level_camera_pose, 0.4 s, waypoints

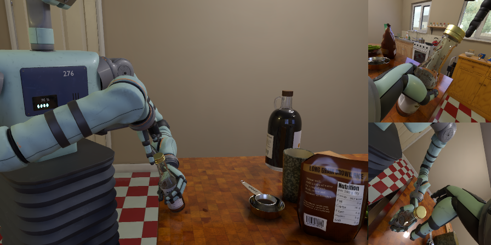R -71 232 643, 25 95 20, 8 -23 97, 61, tips 13 -11 103, 13 89 104, 5 36 62. L -49 372 644, -37 52 -77, -87 11 48, 4, tips 13 -26 102, 18 -46 101, 4 -40 103. Camera 429, 0 25 97, 100 0 0
R482558411525595520508477597061t500500500i500500500m500500500 L488593411463552423413511548004t500500500i500500500m500500500

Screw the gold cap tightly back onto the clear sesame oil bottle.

R483560411525595520499479598033t500519489i500483491 L488594411463552423413511548000t505463481i498518492m501509495
